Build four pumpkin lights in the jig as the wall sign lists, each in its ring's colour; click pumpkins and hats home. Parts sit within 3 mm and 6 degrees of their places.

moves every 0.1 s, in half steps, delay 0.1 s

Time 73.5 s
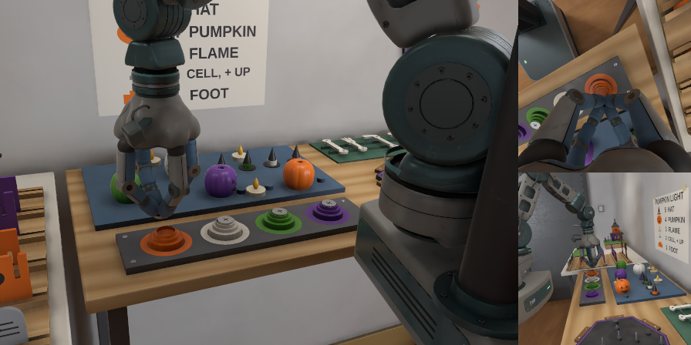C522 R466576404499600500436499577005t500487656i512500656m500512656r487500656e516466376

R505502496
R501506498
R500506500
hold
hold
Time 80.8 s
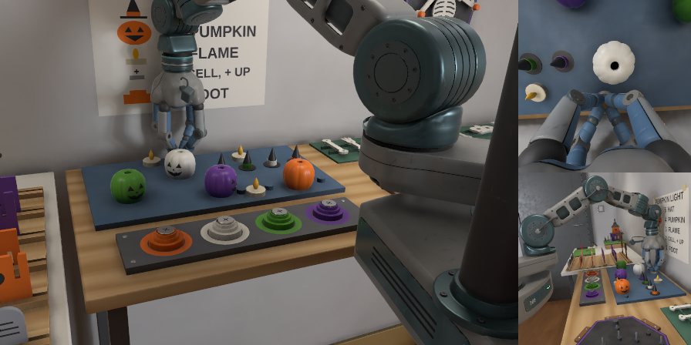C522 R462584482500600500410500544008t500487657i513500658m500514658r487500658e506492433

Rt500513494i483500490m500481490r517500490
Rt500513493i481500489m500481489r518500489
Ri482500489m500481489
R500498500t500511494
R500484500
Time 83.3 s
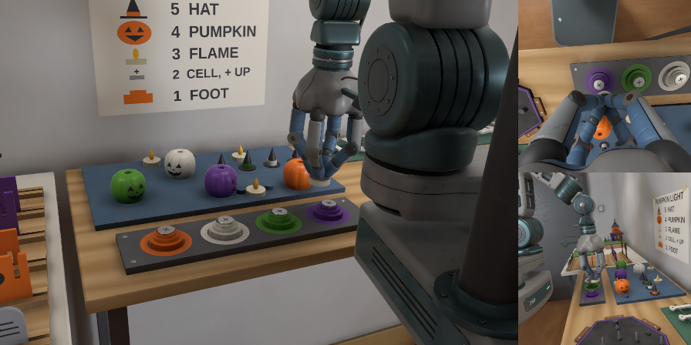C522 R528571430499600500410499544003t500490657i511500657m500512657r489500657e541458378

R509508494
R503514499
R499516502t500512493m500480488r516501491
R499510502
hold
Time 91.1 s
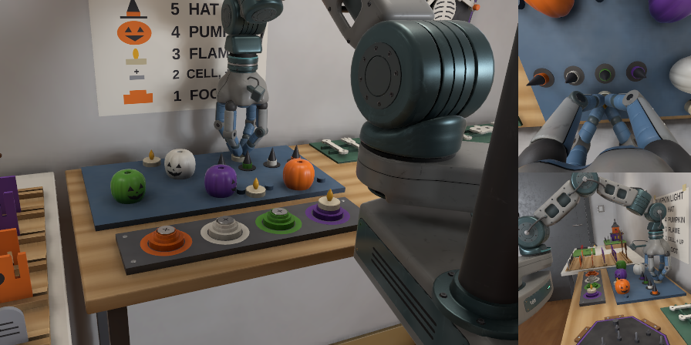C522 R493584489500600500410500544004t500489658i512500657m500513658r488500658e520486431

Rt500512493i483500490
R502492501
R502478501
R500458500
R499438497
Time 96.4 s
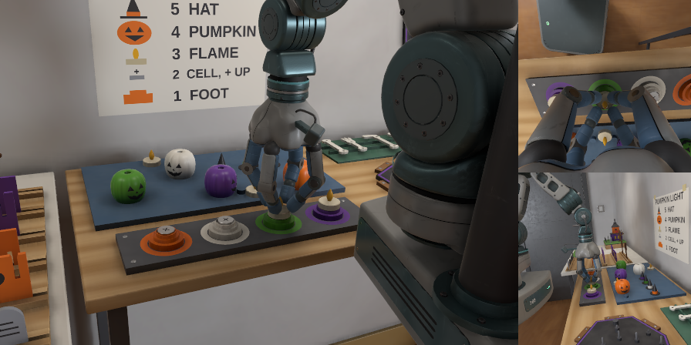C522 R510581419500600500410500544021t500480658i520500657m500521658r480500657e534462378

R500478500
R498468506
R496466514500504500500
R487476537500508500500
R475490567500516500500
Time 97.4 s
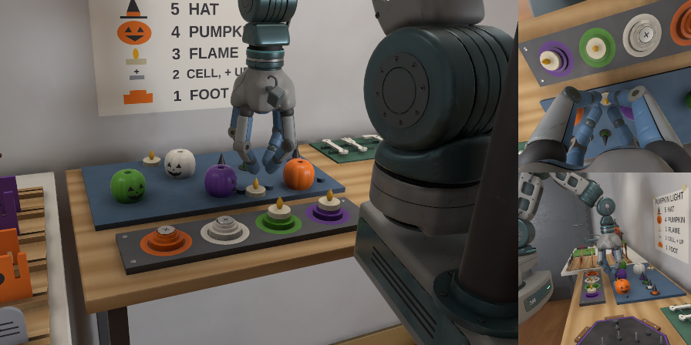C522 R502574443501600499420501560020t500480658i520500657m500520658r480500657e529464391

R496514514
R499512504
hold
R500502500
hold
hold
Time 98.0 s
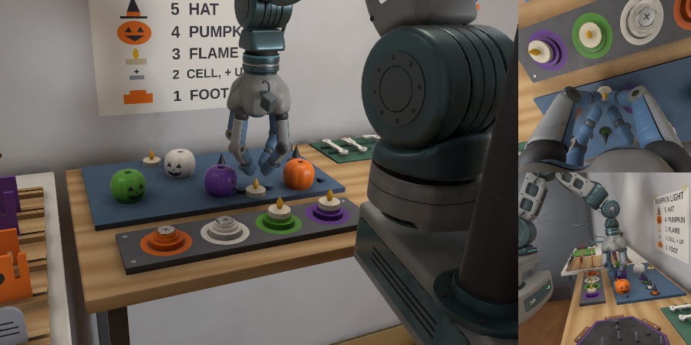C522 R501577446500600500421500562020t500480658i520500657m500520658r480500657e527466396

R500508500
R500518500
R502528501
R503534499
R500528500
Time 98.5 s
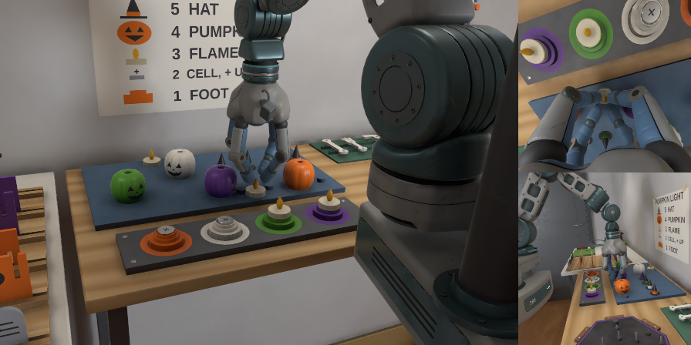C522 R501581446500600500421500562020t500480658i520500657m500520658r480500657e526468398

R500516500
R500506500
hold
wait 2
Rt500505500i495500500m500495500r505500500
hold
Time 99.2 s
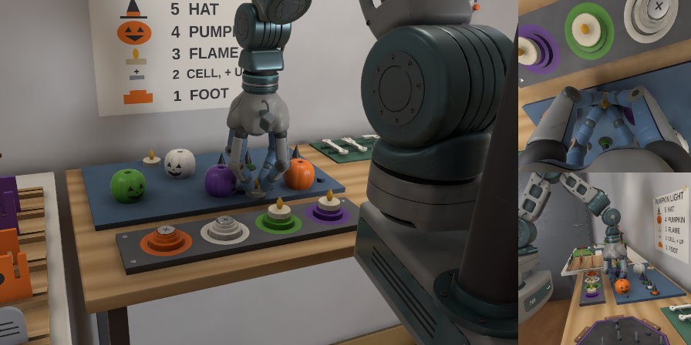C522 R501584446500600500421500562020t500480658i520500657m500520658r480500657e525469400

Rt500505500m500495500
Rt500506500i495500500m500494500r505500500
Rt500505500i495500500m500494500r505500500
Rt500506500i495500500m500494500r505500500
Rt500500499i499500500m500500499r505500500
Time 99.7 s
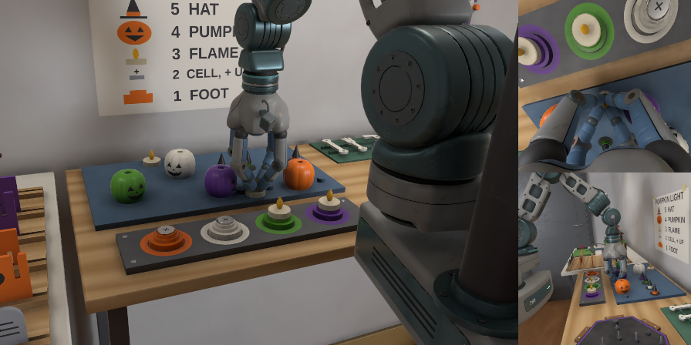C522 R501584446500600500421500562007t500488658i514500658m500513658r487500658e525469400

Rt500505497i495500497m500493496r505500497
Rt500509495i488500493m500486492r511500493
Rt500514493i482500489m500480489r517500489
Rt500513493i482500489m500480488r517500489
hold
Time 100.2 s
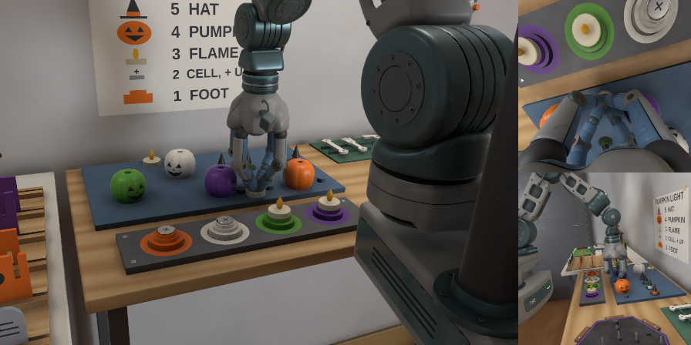C522 R501584446500600500421500562004t500489658i512500657m500512658r489500657e525469400

R500490500i483500490
R500476500m500481489
R501460498e511490476
R499446497e515486467
R495450482
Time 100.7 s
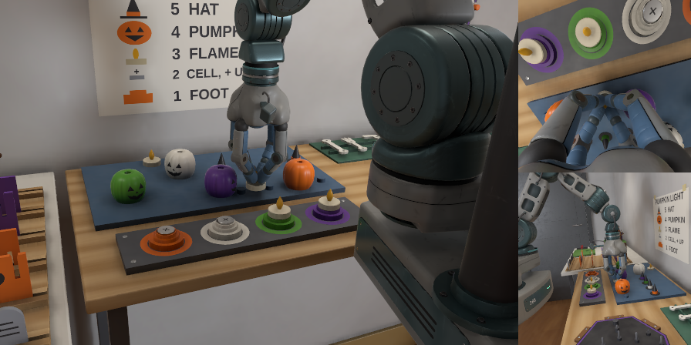C522 R501581446500600500421500562003t500489657i512500657m500512658r489500657e526468397

R487472458
R478492428
R472498405
R470500394
R468500393
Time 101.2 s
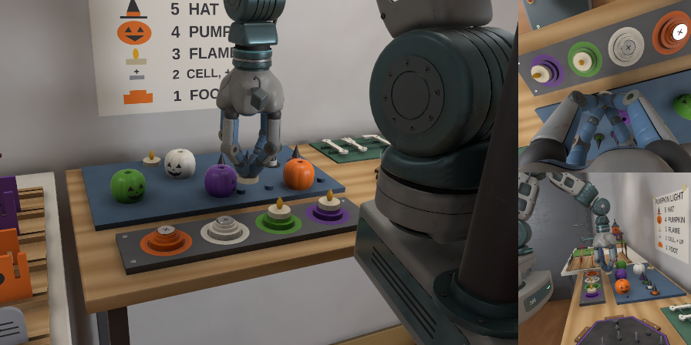C522 R496573432500600500421500562003t500489657i512500657m500512658r489500657e528464385

R500500500
hold
hold
hold
hold
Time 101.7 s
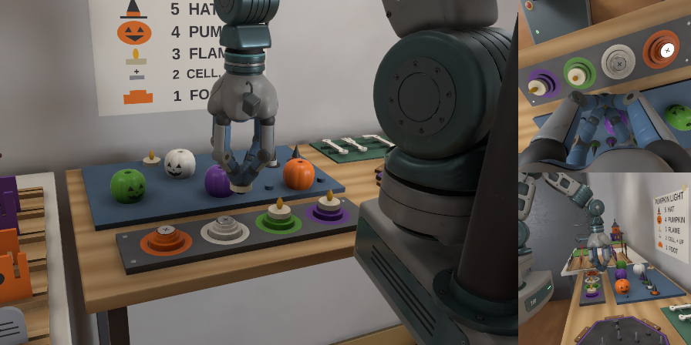C522 R494573427500600500421500562003t500489657i512500657m500512658r489500657e528463381

hold
R502500504
B500500502
R502500504 B500500504
R502500504500502500500 B500500506
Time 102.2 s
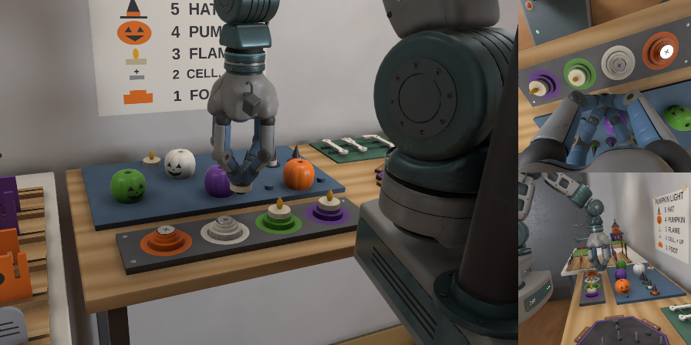C522 R494573427500600500421500561003t500489657i512500657m500512658r489500657e528463381

R504500505 B500500507
R506500506500502500500 B500500509
R506500509500502500500 B500500511
R508500510500504500500 B500500512
R508500513500504500500 B500500513
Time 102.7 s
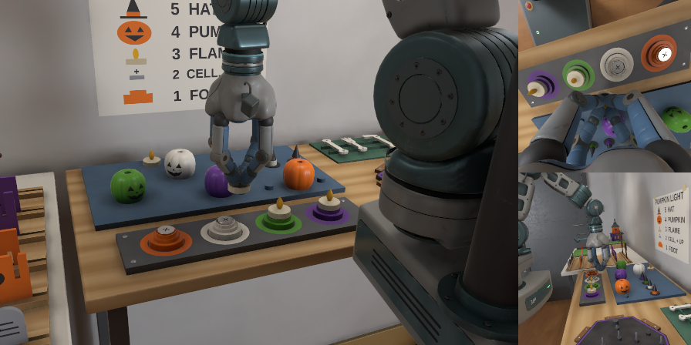C522 R494573426500600500420500560003t500489657i512500657m500512658r489500657e528463381

R512500515500504500500 B500500514
R512498518500506500500 B500500516
R514498519500506500500 B500500517
R515500522502506501500 B500500518
R516500523500506500500 B500500519
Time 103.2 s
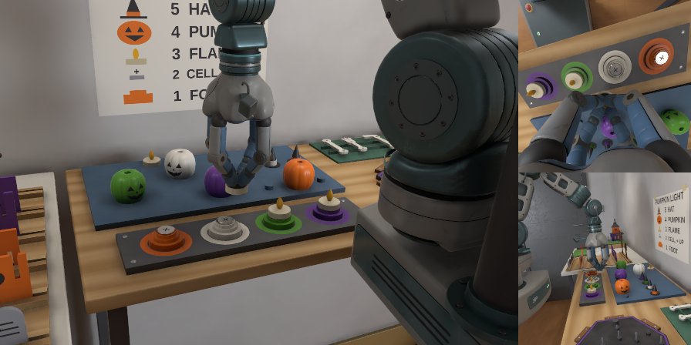C522 R493573424500600500420500560003t500489657i512500657m500512658r489500657e527463379

R517500525500508500500 B500500521
R517500528500508500500 B500500521
R518500527501508498500 B500500522
R520500528501510498500 B500500522
R519500529500510500500 B500500523
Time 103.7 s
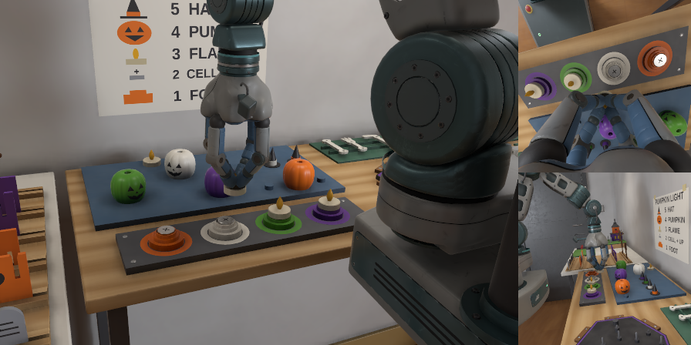C522 R492573424500600500419500559003t500489657i512500657m500512658r489500657e526463378

R521500530500510500500 B500500524
R522500532500508500500 B500500524
R522500532500508500500 B500500524
R523500534500510500500 B500500524
R523500534500510500500 B500500524
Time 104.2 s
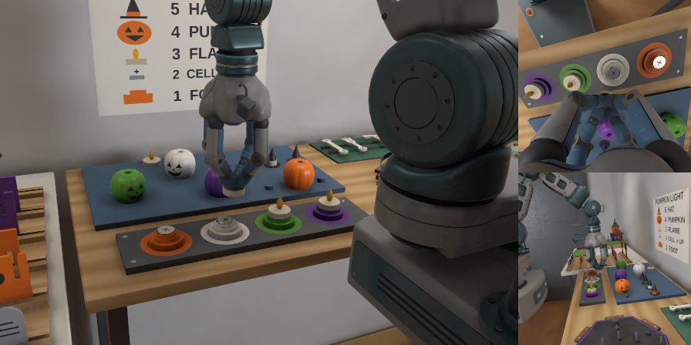C522 R492573423500600500419500558003t500489657i512500657m500512658r489500657e526463377

R521500533500510500500 B500500524
R521500533500510500500i483501490m501481489r516501491 B500500523
R521500533500510500500i483501490m501481489r516501491 B500500523
R522498532500510500500i483501490m501481489r516501491 B500500523
R522498532500510500500i483501490m501480489r516501491 B500500522
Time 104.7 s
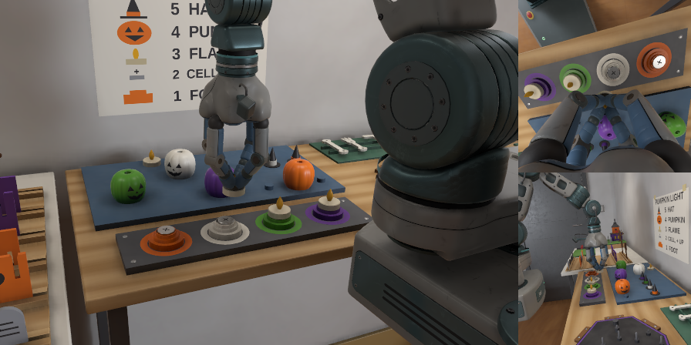C522 R492573423500600500419500558003t500489657i512500657m500512658r489500657e525463377

R521500530502510501500i483501490m501480489r516501491e505508511 B500500521
R520500532501510498500i483501490m501480488 B500500520
R520500528501508498500i483501490m501480488r516501490 B500500520
R519500529500508500500i483501490m501480488r516501490 B500500519
R517500528500508500500i483501490m501480488r516501490 B501500517
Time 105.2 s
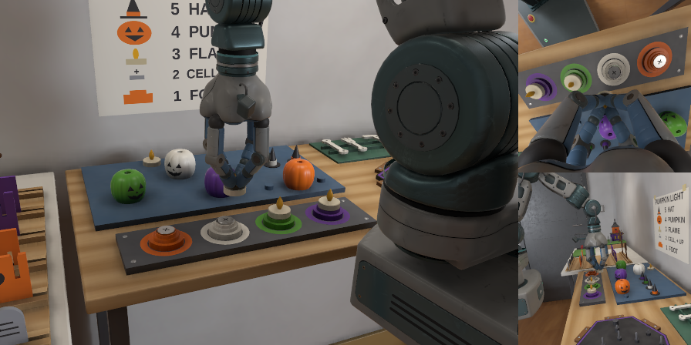C522 R492573423500600500419500559003t500489657i512500657m500512658r489500657e524464375

R518498527500508500500i483501490m501480488r516501491 B500500515
R517500525500508500500i483501490m501480488r516501491 B500500514
R516500523502506501500i483501490m501480488r516501491 B500500513
R513500520502506501500i483501490m501480488r516501491 B500500512
R512500518500506500500i483501490m501480488r516501490 B500500511
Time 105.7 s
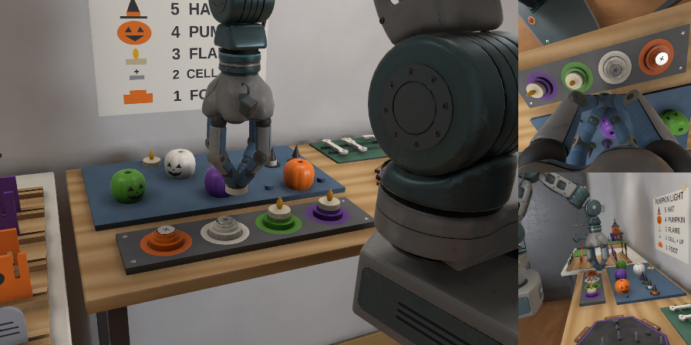C522 R493573424500600500420500559003t500489657i512500657m500512658r489500657e524464376

R512500515500506500500i483501490m501480488r516501490 B500500509
R509500515i483501490m502480488r516501490 B500500507
R508500513500504500500i483501490m502480488r516501491 B500500505
R507500512i483501490m502480488r516501491 B500500504
R506500509500502500500i483501490m502480488r516501491
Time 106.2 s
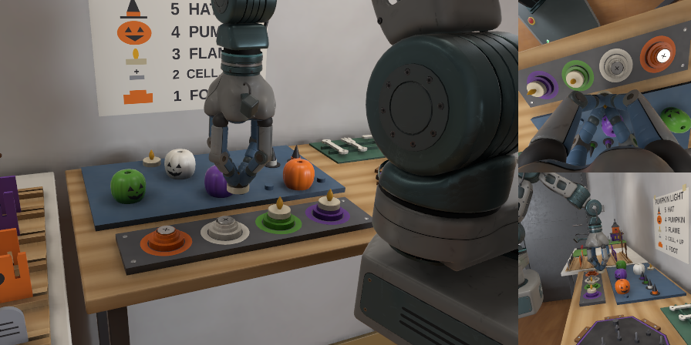C522 R493573425500600501420499560003t500489657i512500657m500512658r489500657e524465376

R506500506500502500500i483501490m502480488r516501491
R504500505i483501490m502480488r516501490
Ri483501490m502480488r516501490
Ri483501490m502480488r516501490
Ri483501490m502480488r516501491
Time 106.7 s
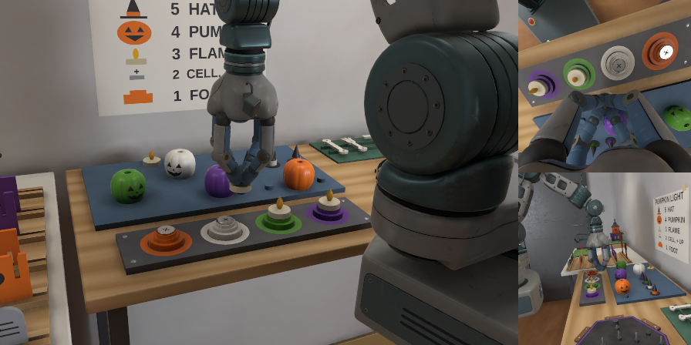C522 R494573427500600501421499561003t500489657i512500657m500512658r489500657e524465377

Ri483501490m502480488r516501491
Ri483501490m502480488r516501491
Ri483501490m502480488r516501491
Ri483501490m502480488r516501491
Ri483501490m502480488r516501491
Ri483501490m502480488r516501491
R497496491i483501490m502480488r516501491
R494492477i483501490m502480488r516501491
R488494453500502500500i483501490m502480488r516501491
R484498434i483501490m502480488r516501491
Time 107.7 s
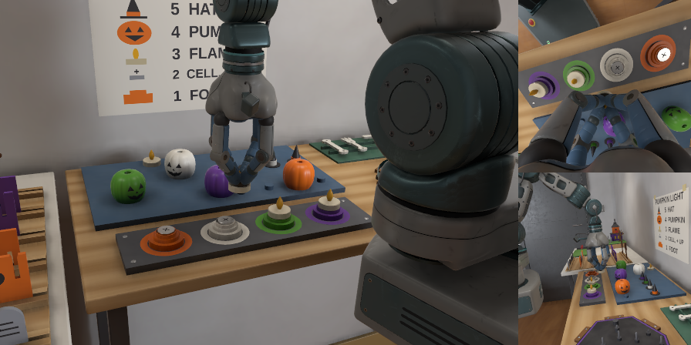C522 R494572425500600501421499561003t500489657i512500657m500512658r489500657e525464375

R484500434i483501490m502480488r516501491
R485500450500502500500i483501490m502480488r516501491
R492500473i483501490m502480488r516501491
R496502488i483501490m502480488r516501491
R499508497497500501500i483501490m502480488r516501491
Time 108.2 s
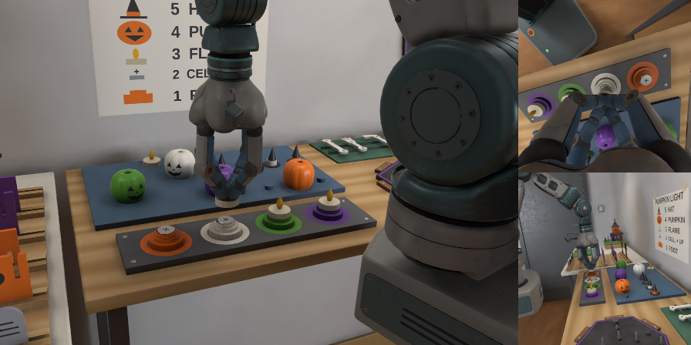C522 R490572411500600501422499563003t500489657i512500657m500512658r489500657e526462367

R500512500i483501490m502480488r516501491
R501510503i483501490m502480488r516501491
Ri483501490m502480488r516501491
Ri483501491m502480488r516501491
Ri483501491m502480488r516501491
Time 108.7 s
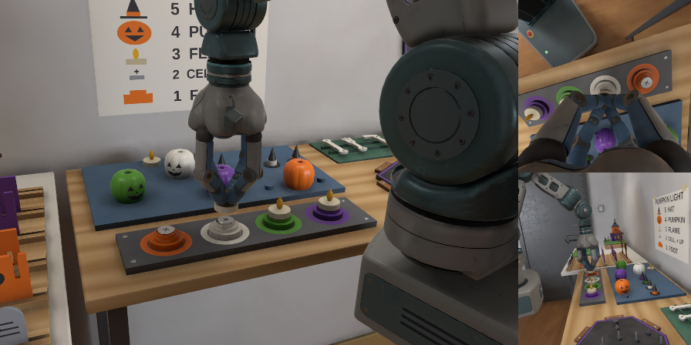C522 R489574411500600500422500563003t500489657i512500657m500512658r489500657e525463368

Ri483501491m502480488r516501491
Ri483501490m502480488r516501491
Rt501512494i483501490m502480488r516501491
Rt501512494i483501490m502480488r516501491
Rt501512494i483501490m502480488r516501491
R500504500i483501490m502480488r516501491
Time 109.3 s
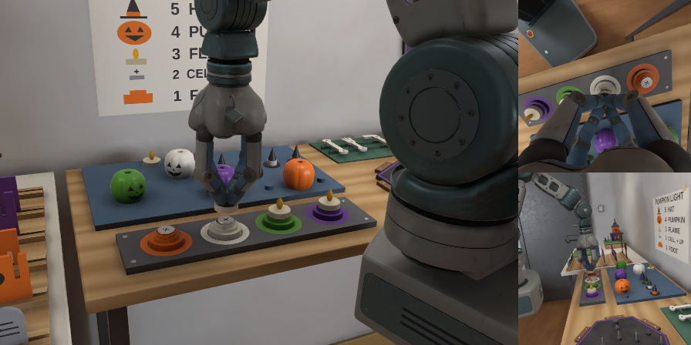C522 R489574411500600500422500563003t500489658i512500657m500512658r489500657e525463368

R498514499i483501490m502480488r516501491
R498522499i483501490m502480488r516501491
R500524500i483501490m502480488r516501491
R500522500i483501490m502480488r516501491
R500522500i483501490m502480488r516501491
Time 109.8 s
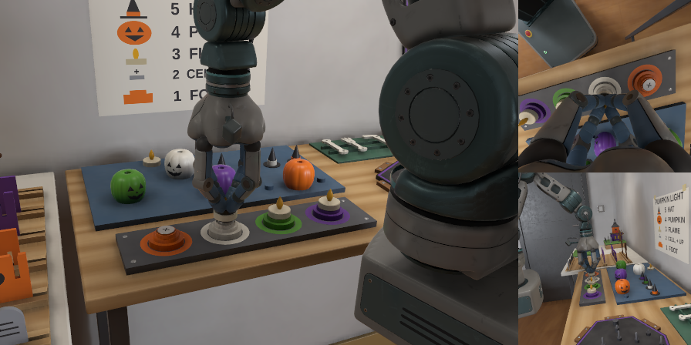C522 R489578411500600500422500563003t500489658i512500657m500512658r489500657e523464370

R500516500i483501490m502480488r516501491
Ri483501490m502480488r516501491
Ri483501490m502480488r516501491
R501502498i483501490m502480488r516501491
R501500498i483501490m502480488r516501491
Ri483501490m502480488r516501491
Ri483501490m502480488r516501491
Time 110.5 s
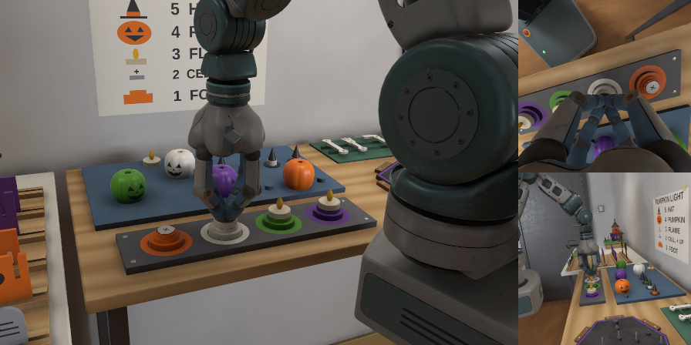C522 R489580411500600500422500563003t500489658i512500657m500512658r489500657e522465371

R500500500i483501490m502480488r516501491
Ri483501490m502480488r516501491
Rt501509495i486501492m502484491r513501493
Rt500504498i495500497m501494497r505500497
Rt500499500i501500500m500501500r499500500
Rt500497500i503500500m500503500r497500500
Rt500495500i505500500m500505500r495500500
Rt500491499i508500499m500507499r492500499
Rt500493500i506500500r494500500
Rt500496500i503500500m500503500
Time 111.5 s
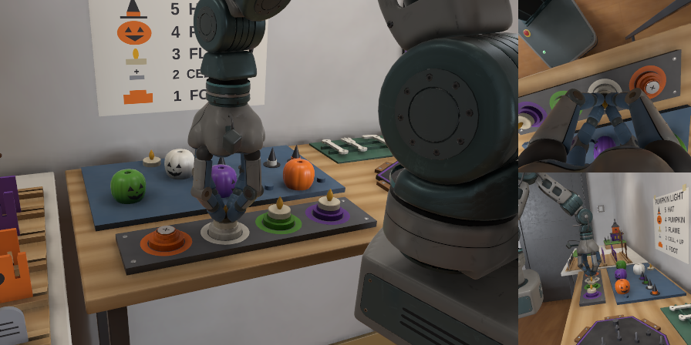C522 R489580411500600500422500563014t500484658i517500657m500517658r484500657e522465371

R500498500
R500486500t500501500
R499470502
R494450508500498500500
R487440520
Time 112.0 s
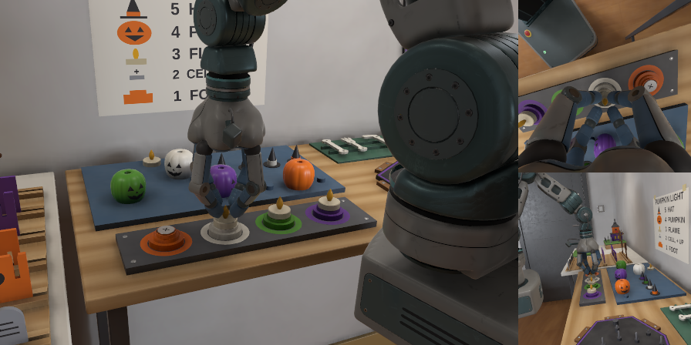C522 R489577411500600500422500563020t500480658i520500657m500520658r481500657e524464370

R471454548500494500500
R453478575500492500500
R442494591498490499500
R439500596500488500500e448538576
R438500598500488500500
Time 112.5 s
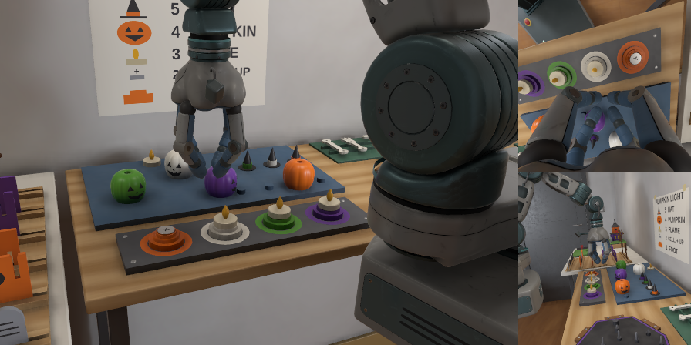C522 R480568425500600500419500558020t500481658i520500657m500520658r481500657e519465377

R436500597502488501500
R437502600502488501500
R438502598502488501500
R439500596501488503500
R437500595501488503500
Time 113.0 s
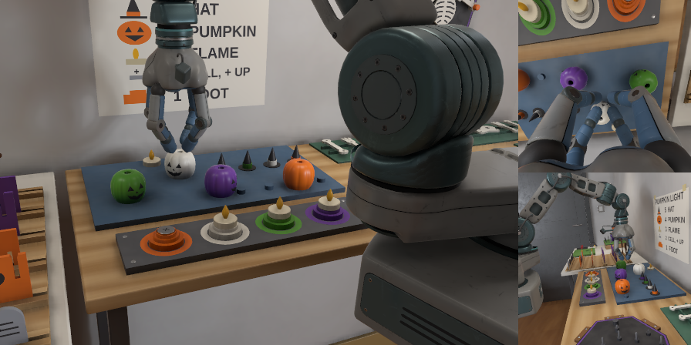C522 R466568448501600500413501550020t500481658i520500657m500520658r481500657e506476399

R440504595502488501500
R443510590502490501500e462572583
R454526570501492503500
R468542548501494503500
R483538525
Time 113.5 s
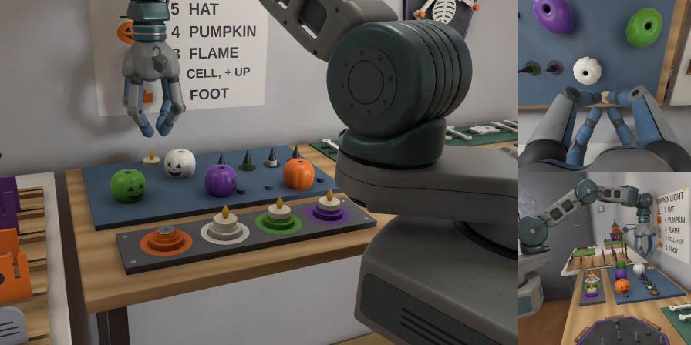C522 R451571474501600499408501540020t500481658i520500657m500520658r481500657e497493421

R493526510
hold
hold
R500500500
hold
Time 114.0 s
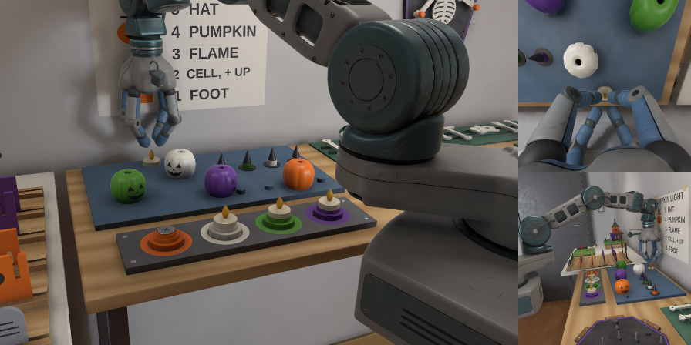C522 R448577478500600500408500539020t500481658i520500657m500520658r481500657e496498425

hold
R500502500
Re498496499
Re497490501
Re497484501
R502500501e499486502
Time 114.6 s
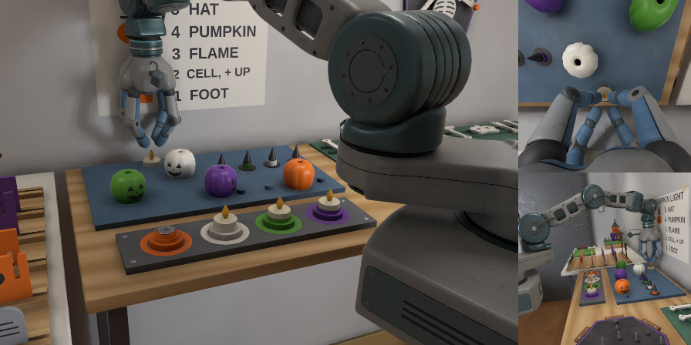C522 R448577478500600500408500539020t500481658i520500657m500520658r481500657e495497425

Re499488502
hold
hold
hold
R500498500
hold
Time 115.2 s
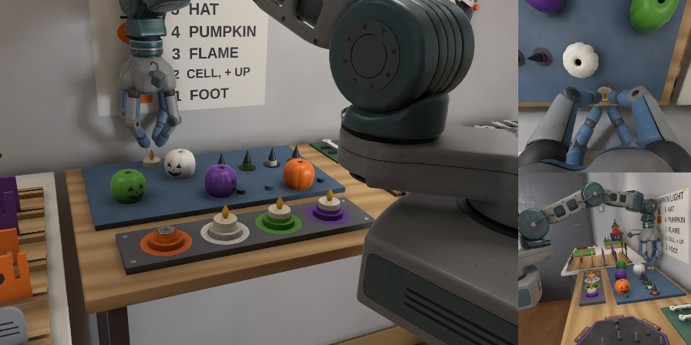C522 R448577478500600500408500539020t500481658i520500657m500520658r481500657e495495425

hold
R500506500
R500516500
R500526500
R500532500
R500528500
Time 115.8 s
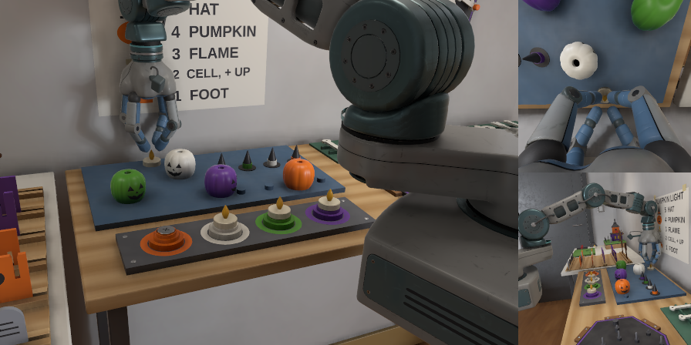C522 R448580478500600500408500539020t500481658i520500657m500520658r481500657e495496425

R500520500
hold
hold
hold
Rt500505500i496500500m500494500r504500500
hold
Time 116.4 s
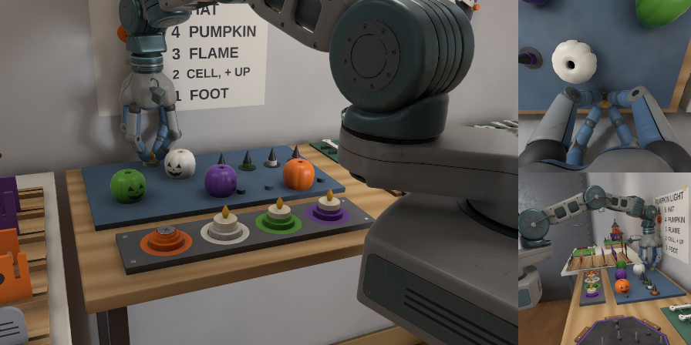C522 R448584478500600500408500539020t500481658i520500657m500520658r481500657e494498426

Rt500505500i496500500m500494500r504500500
Rt500505500i495500500m500494499r505500500
Rt500505500m500494499
Rt500505500i495500500m500494500r505500500
Rt500500499i495500500m500499499r505500500
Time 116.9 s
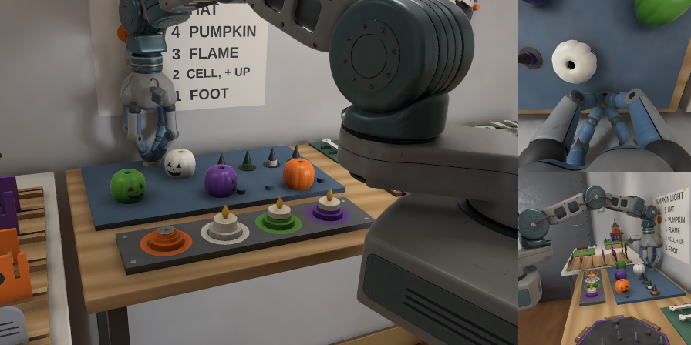C522 R448584478500600500408500539007t500487658i515500657m500513658r486500657e494498426

Ri495500500r501500500
Rt500505498i497500498m500494497r503500498
Rt500510496i491500494m500486494r510500494
Rt500514494i485500490m500480490r517500490
Rt500514493i482500489m500479488r519500489
